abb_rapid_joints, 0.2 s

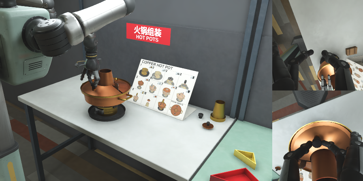R joints 108 11 -117 110 -62 9 110, 441 -19 225, 0 0 -100, 23 97 0, 23, tips 0 -23 144, 23 91 138, 0 18 146, -23 90 139. L joints 134 55 -134 119 -73 17 -51, 461 329 324, 1 0 -100, 96 -29 1, 21, tips 0 20 145, 23 -102 129, 0 -19 146, -23 -103 129. Torso joints 851. Base. Camera -436 -990 748, 73 56 -40, 61 -79 1
T_ROB_R: MoveAbsJ [108.0,11.3,-116.6,110.3,-62.4,8.5,110.3], vmax, fine, tool0;
T_ROB_R: g_MoveTo 23.1;
T_ROB_R: Set_thumb [0.0,-23.1,144.3];
T_ROB_R: Set_index [23.0,91.5,138.2];
T_ROB_R: Set_middle [0.0,17.7,145.6];
T_ROB_R: Set_ring [-23.0,90.2,139.2];
T_ROB_L: MoveAbsJ [134.0,55.5,-134.4,118.5,-72.9,17.1,-50.6], vmax, fine, tool0;
T_ROB_L: g_MoveTo 21.4;
T_ROB_L: Set_thumb [0.0,20.4,145.3];
T_ROB_L: Set_index [23.0,-102.5,129.0];
T_ROB_L: Set_middle [0.0,-18.7,146.4];
T_ROB_L: Set_ring [-23.0,-102.6,129.3];
Set_torso [850.5];
Set_base [0.0,0.0,0.0];

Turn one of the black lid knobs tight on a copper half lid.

T_ROB_R: MoveAbsJ [106.3,12.0,-114.5,109.9,-64.9,7.7,126.5], vmax, fine, tool0;
T_ROB_R: g_MoveTo 8.6;
T_ROB_R: Set_thumb [0.0,-21.1,143.3];
T_ROB_R: Set_index [23.0,93.5,137.2];
T_ROB_R: Set_middle [0.0,14.7,144.6];
T_ROB_R: Set_ring [-23.0,90.3,138.9];
T_ROB_L: MoveAbsJ [134.1,55.5,-134.4,118.5,-73.0,17.1,-50.6], vmax, fine, tool0;
T_ROB_L: g_MoveTo 21.7;
T_ROB_L: Set_thumb [0.0,20.3,145.4];
T_ROB_L: Set_index [23.0,-102.3,129.2];
T_ROB_L: Set_middle [0.0,-19.0,145.8];
T_ROB_L: Set_ring [-23.0,-102.5,129.4];
Set_base [0.1,0.0,0.0];
